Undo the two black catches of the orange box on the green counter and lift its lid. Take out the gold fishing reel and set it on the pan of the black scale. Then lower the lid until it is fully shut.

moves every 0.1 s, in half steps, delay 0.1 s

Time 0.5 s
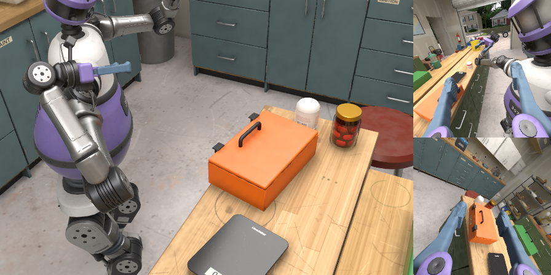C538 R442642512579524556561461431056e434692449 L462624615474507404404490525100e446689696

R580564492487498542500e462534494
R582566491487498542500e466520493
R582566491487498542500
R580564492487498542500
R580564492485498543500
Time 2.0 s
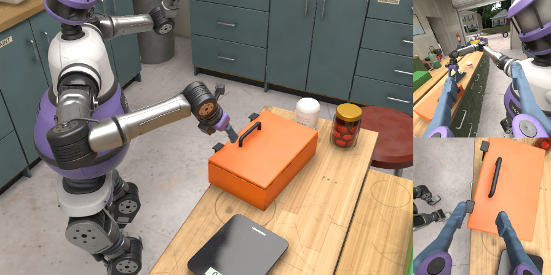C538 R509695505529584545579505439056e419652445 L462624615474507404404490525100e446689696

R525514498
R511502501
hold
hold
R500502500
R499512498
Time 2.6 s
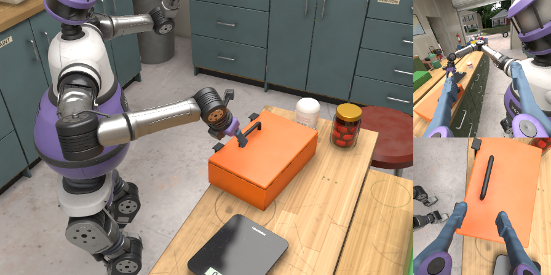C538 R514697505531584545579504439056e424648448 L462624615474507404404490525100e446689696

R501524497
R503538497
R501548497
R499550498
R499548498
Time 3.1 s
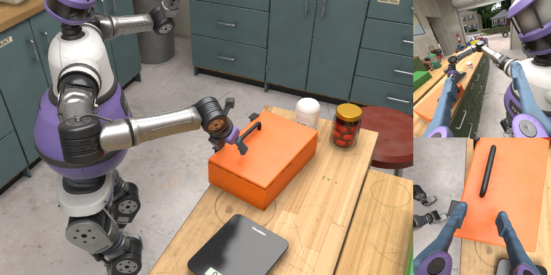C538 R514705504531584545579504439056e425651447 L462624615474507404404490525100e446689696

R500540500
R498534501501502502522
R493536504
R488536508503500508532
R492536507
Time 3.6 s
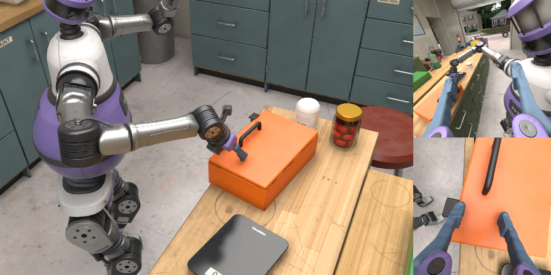C538 R513710505534583544578501438074e424653446 L460624615474507404404490525100e446689696

R488534508503500508510
R483530512499498504500
R484524510494500500500
R479518513492500494500
R479510513488498489500
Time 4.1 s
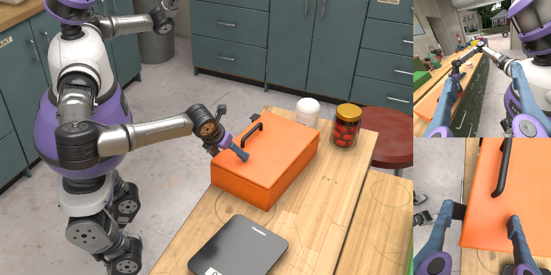C538 R512712507539583540578493438100e422653446 L461624615474507404404490525100e446689696

R487504511494498494500
hold
hold
R499500498500500500500
hold
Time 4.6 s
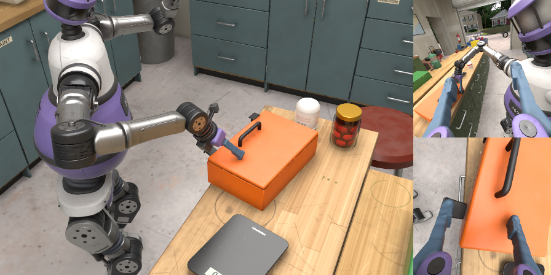C538 R509713509543583535578485439100e420652445 L462624615474507404404490525100e446689696

hold
R500484500
R503468503500500500460
R519452519500500500460
R540446537501500502460
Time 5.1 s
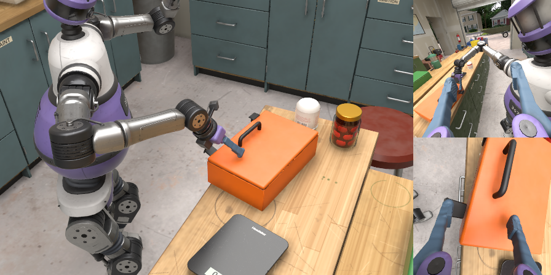C538 R509710509544583535578485439100e420651446 L462624615474507404404490525100e446689696

R558458552503500503468
R567476562506500506500
R571498565507502508500
R573514564508502510500
R573526564510500509500
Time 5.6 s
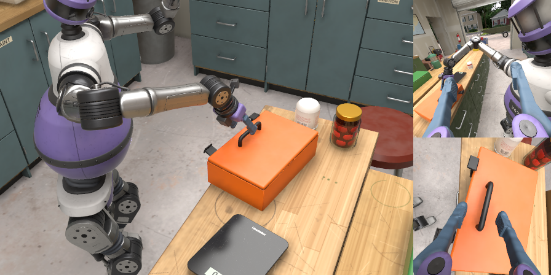C538 R525701524540584537578491438056e438636460 L461624615474507404404490525100e446689696

R569530561509500508500
R560522553509502508500
R549516545508502506500
R534522531505502502500
R521532518503502501500
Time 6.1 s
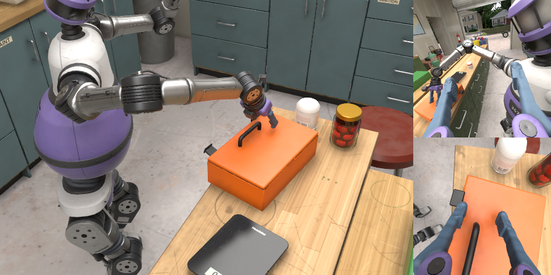C538 R542707540532584544578503437056e458639477 L462624615474507404404490525100e446689696

R510534509
R501534502500500500522
R493538504
R489538510500498506532
R489536506
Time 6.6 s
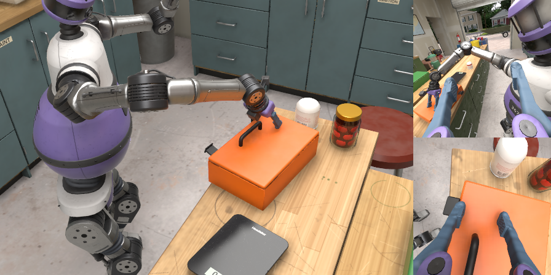C538 R544710544534583544577502437073e461641480 L460624615474507404404490525100e446689696

R487534505501500508510
R484532510498500505500
R486526507493500498500e498490507
R480520511489500491500e493478511
R480512511485500488500e491470518
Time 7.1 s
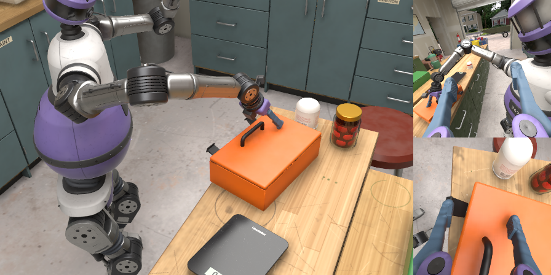C538 R542712546539583540577495437100e460637482 L461624615474507404404490525100e446689696

R486506507491500492500e495482510
hold
hold
hold
R498486501500500500495e495502491
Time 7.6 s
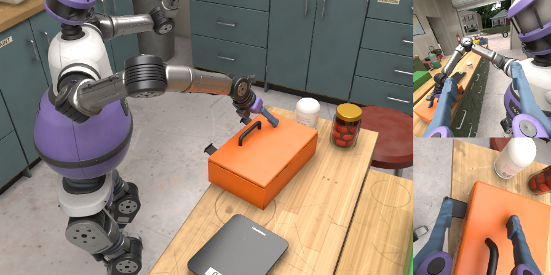C538 R539713548544583534577485438100e459632484 L462624615474507404404490525100e446689696

R494470500496502499500e490498489
R475464502484504497500e482474504
R456464507474506492500e475450521
R444472502468508488500e472448524
R440486491466508488500e477466514
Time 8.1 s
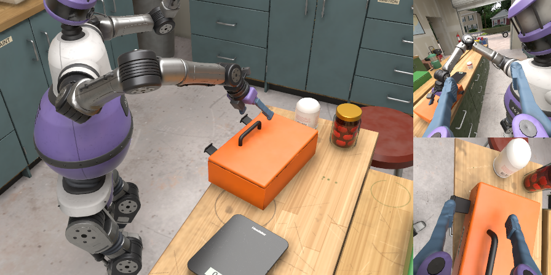C538 R534706549548585524574476438095e455627485 L462624615474507404404490525100e446689696

R444508477467510490500e489486506
R449524469467510490500e501500504
R461536465466508488500e516512505
R471544464467508490500e527524505
R481548464470508491500e536536507
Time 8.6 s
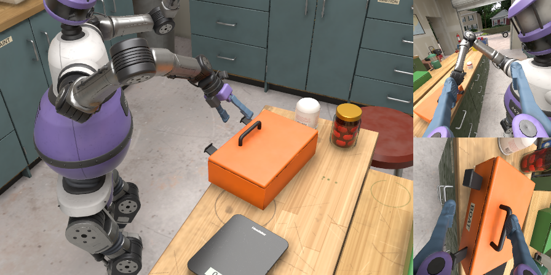C538 R519709542558581492565448444095e453623487 L461624615474507404404490525100e446689696

R493544467473506490500e535542505
R507534470483504493500e528542495
R517522475490502497500e519540483
R522514478496502499500e509532478
R519508481e504524480
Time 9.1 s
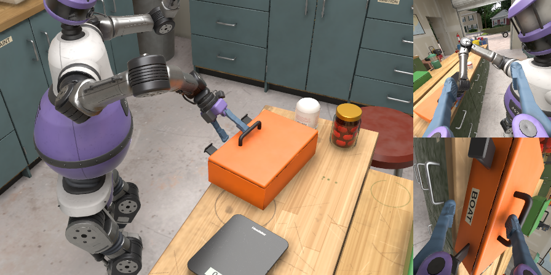C538 R519719534563573473558433454095e461634486 L462624615474507404404490525100e446689696

R513492489e497514480
R507478496e492506482
R510460492e483494482
R517444488
R522438484
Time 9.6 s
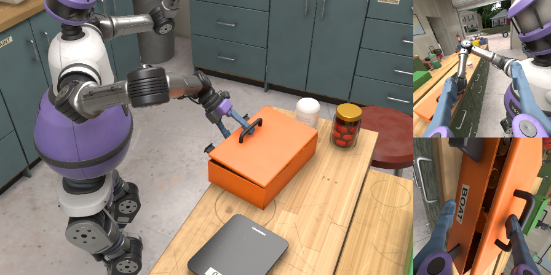C538 R522715530562573472558433454095e459637481 L462624615474507404404490525100e446689696

R525438481500500500481
R530440477
R533442474499500498460
R536444469499500498460
R542446467497500499460e489500487
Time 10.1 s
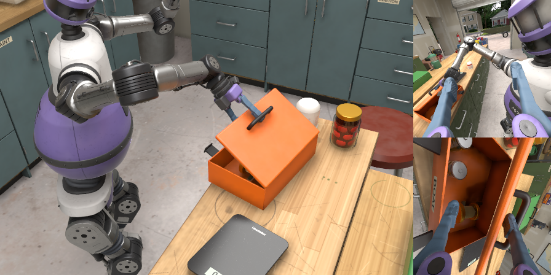C538 R530698524562573473558433454073e453632477 L462624615474507404404490525100e446689696

R542454467497500499469
R535464471
R522466484502500499500
R508464493503500503500
R501458497504500505500
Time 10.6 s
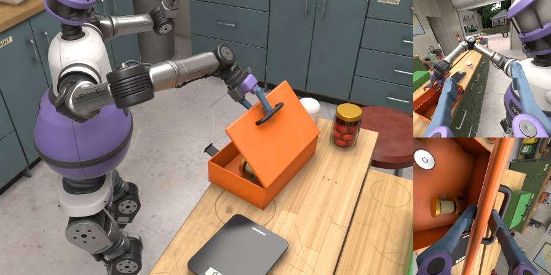C538 R539686517562573473558433454021e451632474 L462624615474507404404490525100e446689696

R505454496503500503500
R517456488500500500500
R532460476497500497500
R543464466494500496500
R550470460494500494509
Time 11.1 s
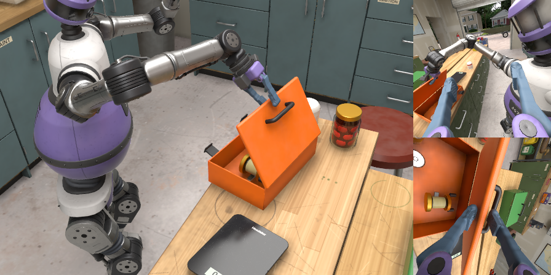C538 R543675513561574474559435453021e449629475 L462624615474507404404490525100e446689696

R548478460495500491500e511510502
R543484464495500491513e513512502
R538490470496500493500
R532492476496500495503
R525494481497500497500
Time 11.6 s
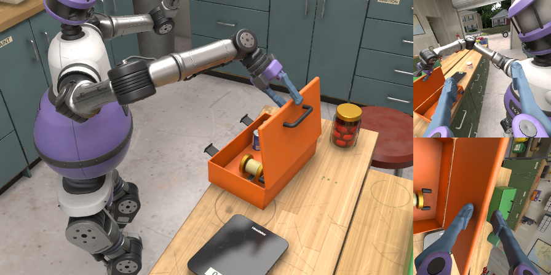C538 R556669503566569470555429456035e452631477 L462624615474507404404490525100e446689696

R518494485497500497500
R509496490
hold
hold
R488500508506508498500
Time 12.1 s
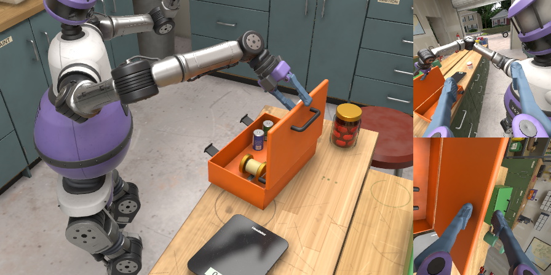C538 R560667500567567469554427458038e453631478 L462624615474507404404490525100e446689696

R472500518513518495500
R452502527519530494500
R437508532527538493500
R433522533529542492500e490494495
R436536528531544492540
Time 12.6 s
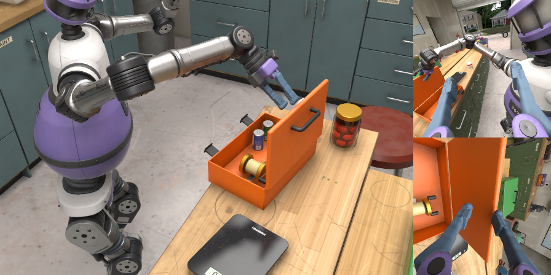C538 R550668506563569465539433437038e451629477 L462624615474507404404490525100e446689696

R441548524531544492540
R445556519532544493540
R452564514532544493531
R459568510531544492500
R465574508531544492500e511524490
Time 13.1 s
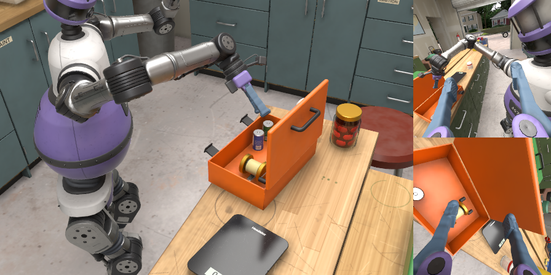C538 R534682512553575462502454411091e450630476 L461624615474507404404490525100e446689696

R468576507532544493500e513528489
R472576503532544493500e513530489
R473576503529544492500
R479578501529542492500
R482576498529540492500
